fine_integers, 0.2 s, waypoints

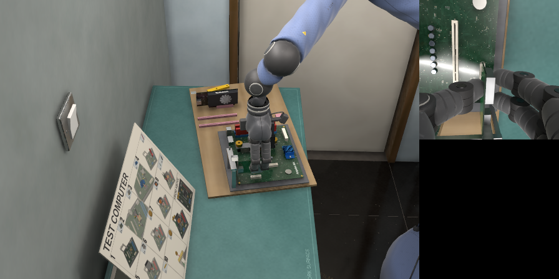R 815 150 894, -1 11 -99, -21 97 11, 6, tips 0 -15 175, 15 13 177, -15 13 178. Base. Camera 830 1218 1939, 8 -74 -67, -100 -9 -3
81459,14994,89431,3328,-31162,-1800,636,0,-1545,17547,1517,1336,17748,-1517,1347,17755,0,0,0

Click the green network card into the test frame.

81722,15182,88915,3192,-31171,-1817,0,0,973,16182,1517,-732,16759,-1517,-748,16844,-1,-6,0
